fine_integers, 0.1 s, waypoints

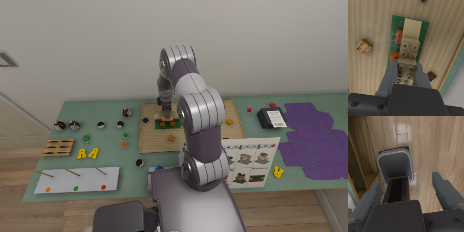R 306 -168 238, 0 0 -100, 0 -100 0, 94. L -6 583 129, 0 1 -100, 11 99 1, 31. Base. Head 81 57. Camera -48 68 868, 9 54 -84, 99 -16 0
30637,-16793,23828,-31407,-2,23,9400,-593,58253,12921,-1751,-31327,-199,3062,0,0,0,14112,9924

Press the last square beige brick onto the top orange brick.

30619,-16595,23910,-31417,-1,17,9400,-612,58275,12807,-1852,-31356,-185,2061,-11,-5,-1,14091,9920
